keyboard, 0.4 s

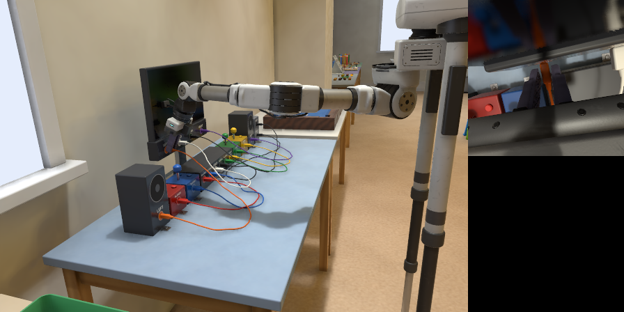R -247 340 1262, -41 90 15, 34 0 94, 17. Base. Camera 500, -2 29 96, 100 6 0

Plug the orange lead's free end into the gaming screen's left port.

> d3 r3 s1 z5
